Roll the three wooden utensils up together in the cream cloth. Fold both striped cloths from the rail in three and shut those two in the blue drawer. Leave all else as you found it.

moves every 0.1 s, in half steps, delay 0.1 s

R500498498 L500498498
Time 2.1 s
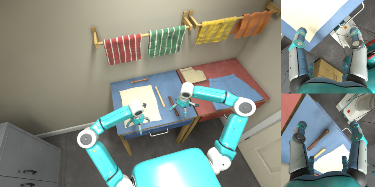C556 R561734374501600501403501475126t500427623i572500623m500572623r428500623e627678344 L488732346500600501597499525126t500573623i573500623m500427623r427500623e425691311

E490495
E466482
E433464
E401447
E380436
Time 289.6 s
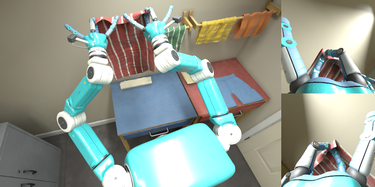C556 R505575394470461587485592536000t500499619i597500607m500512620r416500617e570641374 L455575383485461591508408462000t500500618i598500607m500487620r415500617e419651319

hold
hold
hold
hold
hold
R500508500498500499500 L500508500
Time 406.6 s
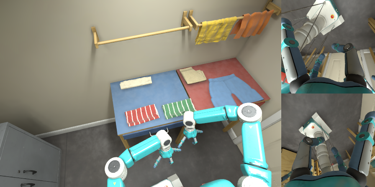C556 R575757324521593469547463420030t500478623i596500609m500522623r403500608e625669328 L533755295517593467453537580030t500522623i596500609m500478623r403500608e463702274

R501498498
hold
hold
B500500500 E496500
E487500
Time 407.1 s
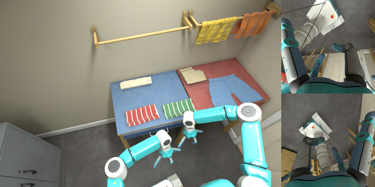C556 R575757324521593469547463420030t500478623i596500609m500522623r403500608e624669328 L533755295517593467453537580030t500522623i596500609m500478623r403500608e463702274

E481500
hold
hold
hold
hold
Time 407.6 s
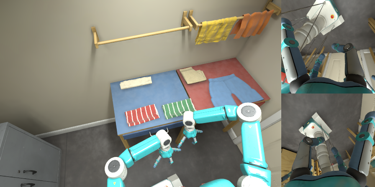C556 R575757324522593469547463420030t500478623i596500609m500522623r403500608e624669328 L533755295517593467453537580030t500522623i596500609m500478623r403500608e463702273

hold
hold
hold
R494498499506502503500t500495500m500505500 L489494502504502501500
R486498499511504506500t500493500m500507500 L476492506507504503500
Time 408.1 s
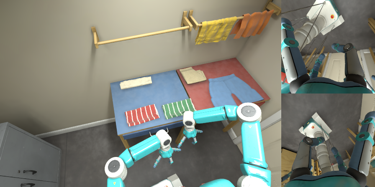C556 R575757324522593469547463420030t500478623i596500609m500522623r403500608e624669328 L532755295517593467453537580030t500522623i596500609m500478623r403500608e463702274

R478500500517506507500 L463490511511504504500
R471502501523506509500 L454488516513506505500
R467506500526508511500 L447486522515508507500
R465506501530508514500t500499500 L442484523519510508500
R463508503532508514500 L442484525519510508500
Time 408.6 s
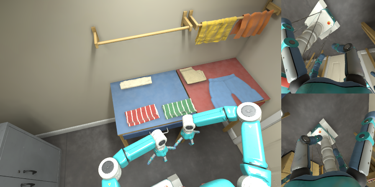C556 R568758325513598485545480413043t500471623i596500609m500528623r403500608e623668328 L522753300511596476456527586030t500522623i596500609m500478623r403500608e456698273

R460510505530510514500 L442486527519508508500
R462512505530510514500 L443488530519508508500
R464514505530510514500 L445486532519510508500
R462514505530510514500 L449486533519510508500
R462516505532508512500 L449488533519508506500
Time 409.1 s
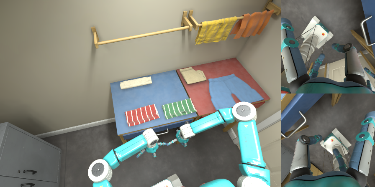C556 R558762327499599513538512408044t500471623i596500609m500529623r403500608e618669329 L506750308503600492462508592030t500522623i596500609m500478623r403500608e446693270

R462516507532508512500 L450488535519508506500
R462518509532508512500 L452488536519508508500
R462520509534506513500 L454488538519506508500
R462522509534504513500 L454490540519506506500e480484490
R461524511535504511500 L453492542519506506500
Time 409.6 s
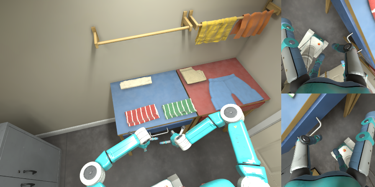C556 R547767330490590541529543414044t500471623i596500609m500529623r403500608e608678331 L493747318497599510469490595030t500522623i596500609m500478623r403500608e439689267

R461526513535504511500 L457490545519506506500
R461528513534504513500 L459490545519506506500
R462528515534504513500 L459490545517504505500
R465528514531504510500 L463492544517504505500
R467526512527504509500 L468494541515504505500
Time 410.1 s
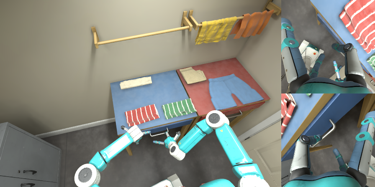C556 R536774334482572567519570431044t500471623i596500609m500529623r403500608e595693330 L481746331493596527475472593030t500522623i596500609m500478623r403500608e435687264

R476520510523504509500 L476494530511504504500
R484512507517502505500e472528486 L484494521509502504500
R491504502e483510493 L492496511
Re494500499
hold
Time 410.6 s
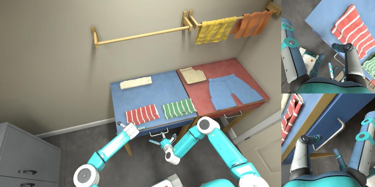C556 R529779337480557579513582444044t500471623i596500609m500529623r403500608e586702326 L475745339491593536479463590030t500522623i596500609m500478623r403500608e434687264

hold
hold
hold
R500500502502500500500t500505500m500496500
R498504508
R496508511t500505500m500496500
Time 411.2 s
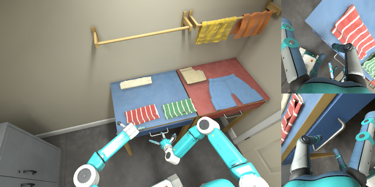C556 R529779338480557580513582444041t500473623i596500609m500527623r403500608e586702326 L475745339490593536479463590030t500522623i596500609m500478623r403500608e434687264

R495512513502500500500t500501500m500499500
R495514515504500503500t500505498i499500501m500492498r501500501
R495514517504500503500t500501500i500500499m500498500r501500500
R494514519t500505498i499500500m500493497r501500501
R494514519504500501500t500498501i501500499m500502501r500500499
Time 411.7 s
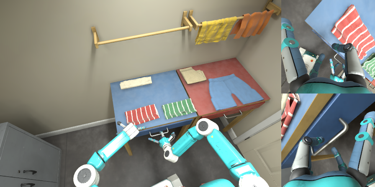C556 R528784342480555581512583446030t500478622i595500610m500521622r405500610e586704325 L475745339490593536479463590030t500522623i596500609m500478623r403500608e434687264

R494514519t500504499i501500499m500493498r499500499
R497512516502500500500t500508497i499500501m500487495r502500502
R498510512502500500500t500499501i503500497m500503501r497500497
R498506508i503500497m500507503r497500497
hold
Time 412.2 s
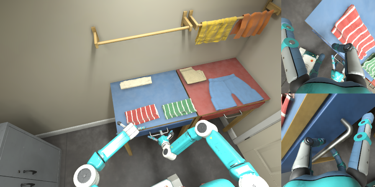C556 R527788347479553582511585448021t500482622i593500611m500516620r407500611e585707324 L475745339490593536479463590030t500522623i596500609m500478623r403500608e434687264

R500498500i503500497r498500498
Rt500499500
Rr498500498
Rt500506501i502500498m500496501r497500497
Rt500509499m500493498r496500497
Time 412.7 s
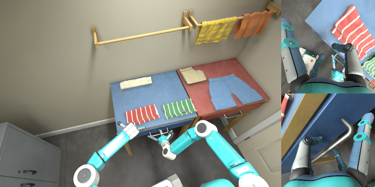C556 R526788347479553582511585448031t500478623i593500611m500522623r408500612e585708324 L475745339490593536479463590030t500522623i596500609m500478623r403500608e434687264

Rt500510498m500491496
Rt500512496m500491496
Rt500511496m500491496
Rt500511496m500493497
Rt500511496m500493497
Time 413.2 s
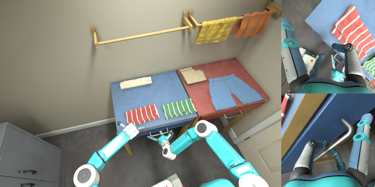C556 R526788347479553582511585448002t500494620i592500612m500510619r404500609e585708324 L475745339490593536479463590030t500522623i596500609m500478623r403500608e434687264

Rt500511495m500493497
Rt500510494m500493497
Rt500511493
Rt500509493
Rt500508494
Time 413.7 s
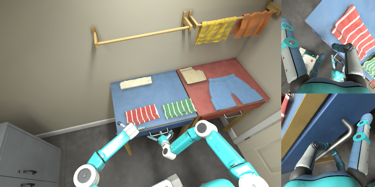C556 R526788347479553582511585448000t500500619i592500612m500509619r404500608e585708324 L475745339490593536479463590030t500522623i596500609m500478623r403500608e434687264

hold
hold
R501498494
R502498492m500492496
R503498486
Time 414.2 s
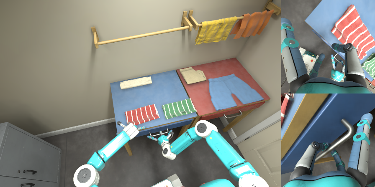C556 R526788347479553582511585448000t500499619i592500612m500509619r404500608e585708324 L475745339490593536479463590030t500522623i596500609m500478623r403500608e434687264

R503498482
R505498476t500513490m500492496
R506498471m500492496
R509498465t500515489
R509498463496500499500m500492495
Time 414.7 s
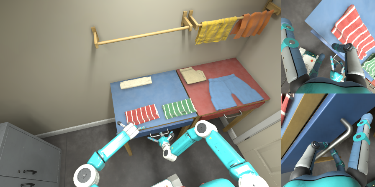C556 R527788344480553582511585448000t500497620i592500612m500507619r404500608e585708324 L475745339490593536479463590030t500522623i596500609m500478623r403500608e434687264

R510500461494500499500
R510500461494500499500
R510498457494500497500
R511498455494498497500m500492495
R513500454492498498500
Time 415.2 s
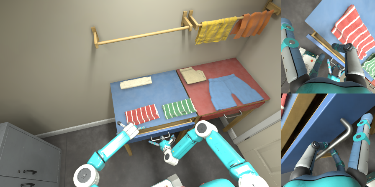C556 R529788337480557580512582445000t500498620i592500612m500507619r404500608e585709324 L475745339490593536479463590030t500522623i596500609m500478623r403500608e434687264

R513500452492500498500e496504497
R514500450494500499500e493508495
R514500448494500499500e495510495
R515500444493500497500
R517500442493500497500
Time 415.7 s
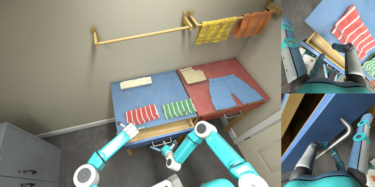C556 R531788327480561577513579440000t500497620i592500612m500507619r404500608e585709323 L475745339491593536479463590030t500522623i596500609m500478623r403500608e434687264

R518500440494500499500
R518500438494500499500
R518502440494500497500
R517502444494500497500
R513500454494500499500
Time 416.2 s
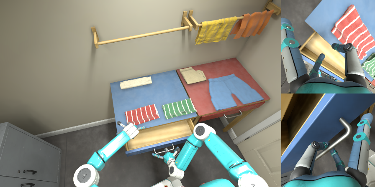C556 R535788314482565574514576437000t500497620i592500612m500507619r404500608e584713322 L475745339491593536479463590030t500522623i596500609m500478623r403500608e434687264

R512500461
R509500475
hold
hold
R505500485496500499500
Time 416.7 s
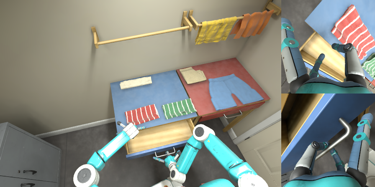C556 R536788309482566572514575435000t500497620i592500612m500507619r404500608e583715321 L475745339491593536479463590030t500522623i596500609m500478623r403500608e434687264

R508500479
R510500471494498497500
R510500467493498497500
R511500463490500498500
R512500461488500498500
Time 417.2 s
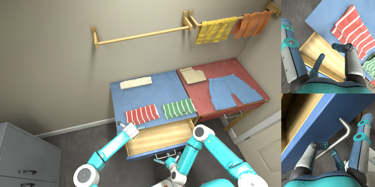C556 R537788305482570569516572432000t500497620i592500612m500507619r404500608e583716320 L475745339491593536479463590030t500522623i596500609m500478623r403500608e434687264

R514500460489500496500
R514500458489500496500
R512500458488500498500
R512500460488500498500
R512500460491500496500
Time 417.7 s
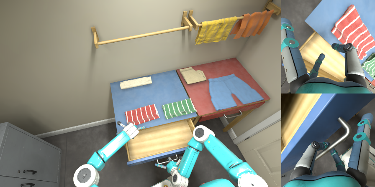C556 R539788297484577562517564425000t500497620i592500612m500507619r404500608e584717320 L475745339491593536479463590030t500522623i596500609m500478623r403500608e434687264

R512500460491500496500
R512500461488500498500
R511500465490500498500
R510498471492500498500
R507498475
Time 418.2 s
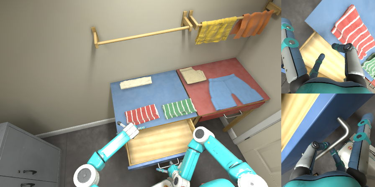C556 R541788290486582556518558420000t500497620i593500612m500507619r404500608e584720318 L475745339491593536479463590030t500522623i596500609m500478623r403500608e434687264

R506498481496498499500
hold
hold
hold
Rt500494500m500506502
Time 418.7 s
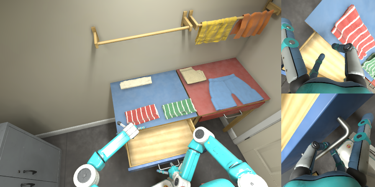C556 R541788288486583554518556419000t500498620i593500612m500507619r404500608e584720318 L475745339491593536479463590030t500522623i596500609m500478623r403500608e434687264

hold
R503498493t500493500m500509504
Rt500493500m500509504
Rt500493500m500510504
Rt500493500m500510503
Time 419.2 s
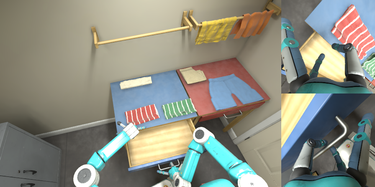C556 R542789287486583554519555419015t500488621i593500612m500516623r404500608e584721318 L475745339490593536479463590030t500522623i596500609m500478623r403500608e434687264

Rt500493502m500510503
Rm500510502
Rt500498502m500510502
Rm500510502
Rm500510501
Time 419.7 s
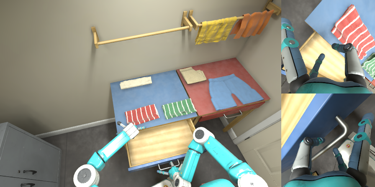C556 R542789287486583554519556419037t500480623i593500611m500530627r404500608e584721318 L475745339490593536479463590030t500522623i596500609m500478623r403500608e434687264

Rm500511501
Rm500511500
Rm500511500
Rm500511500 Lt500493501i492500506m500495500r504500503
Rm500511499 Li491500507m500490503r509500507
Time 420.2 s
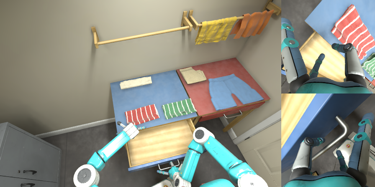C556 R542789287486583554519556419052t500480623i593500611m500546628r404500608e584721318 L475745339490593536479463590030t500521623i596500609m500478623r403500608e434687264

Rm500511499 Lt500493501i491500507m500490503r509500507
Rm500511498 Lt500491499i491500506m500490502r509500506
Rm500511498 Lt500490497i490500506m500490501r509500506
Rm500511497 Lt500489496i490500505m500490501r510500506
Rm500510497 Li490500505m500490501r510500505
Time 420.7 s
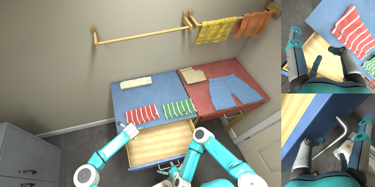C556 R542789287486583554519556419068t500480623i593500611m500562626r404500608e584721318 L475745339490593536479463590030t500508622i581500619m500464626r416500618e434687264

Rm500510497 Li490500504m500489500r510500505
Rm500510496 Lt500499500i490500504m500489500r510500504
Rm500510496 Li490500504m500489499r510500504
Rm500510495 Li489500503m500489499r510500504
Rm500510495 Li489500503m500489499r511500503
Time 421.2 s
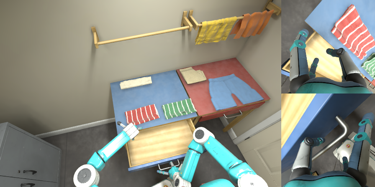C556 R542789288486583554519556419082t500480623i593500611m500576621r404500608e584721318 L475745339490593536479463590040t500502621i567500625m500448627r431500625e434687264

Rm500510495 Li491500502m500489498r510500503
R501494496m500509494 Li492500501m500489498
R502488492496500499500m500509494 Lm500490497r506500501
R503478486493500497500m500509493 Li495500500m500490497
R505470485491500496500m500508493 Li495500500m500490496
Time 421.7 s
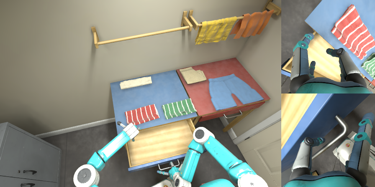C556 R542787287487584552519554418096t500480623i593500611m500590613r404500608e584720318 L475745339490593536479463590056t500502621i555500627m500433624r443500628e434687264

R505462487488500498500m500507494 Li495500500m500490496r503500500
R502456492486500497500 Li496500500m500490496r503500500
R500452498486500497500 Li496500500m500490495
R500452500487500495500 Li497500499m500490495r503500500
R500454502487500495500 Li497500499m500491494
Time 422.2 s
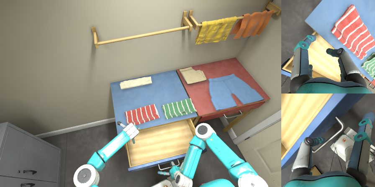C556 R542777284489590542521544412104t500480623i593500611m500598607r404500608e586715321 L475745339490593536479463590071t500502621i549500627m500418618r447500628e434687264

R499456504488502498500 Li497500499m500491494r503500500
R499462504490500498500 Li496500499m500491494
R499470504492500498500t500501500 Li496500499m500492494r502500499
R498480502t500501499 Li496500499m500493494r502500499
R500490500498500500500 Li496500499m500497497r502500499
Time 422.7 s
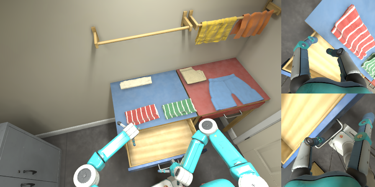C556 R542768286491594534521535409103t500481623i593500611m500598607r404500608e589708325 L475745339490593536479463590085t500502621i543500626m500404609r451500627e434687264

Lr503500499
Li497500499m500497497r504500499
Li497500499m500497497r504500499
Li497500499m500497497r504500499
Lm500497497r504500499
R498500498 Li498500499m500497497r504500499
Lm500497497r504500499
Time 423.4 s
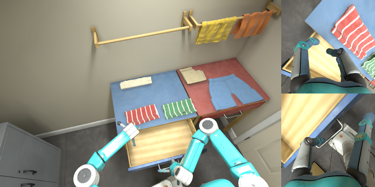C556 R542767286492594533522534408103t500481622i593500611m500598607r404500608e589707326 L475745339490593536479463590086t500502621i537500624m500403608r457500626e434687264

Lm500497497r503500499
Lm500497497r503500499
Lm500497497r503500499
Rt500506501i503500497r502500501
Rt500504503i494500505r509500507
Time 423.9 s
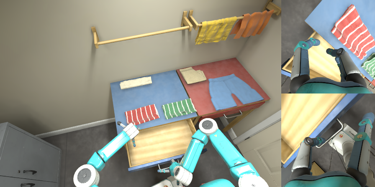C556 R542767285492594533522534408103t500481622i593500611m500598607r404500608e589707325 L475745339490593536479463590089t500502621i536500623m500400605r462500624e434687264

Rt500505502i495500504r509500507
Rt500508499i491500507r509500506
Rt500511496i491500506r509500506
Rt500510496i491500506r510500506
Ri490500505r510500505
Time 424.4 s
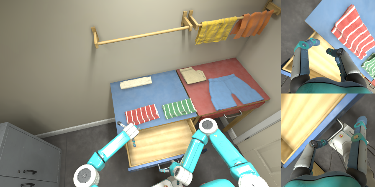C556 R542767285492594533522534408092t500492623i584500618m500598607r415500616e589707325 L475745339490593536479463590090t500502621i536500623m500399604r463500624e434687264

Ri492500504r510500505
Ri492500504r510500504
Ri491500503r510500504
Ri494500502r510500504
Ri497500501r511500503
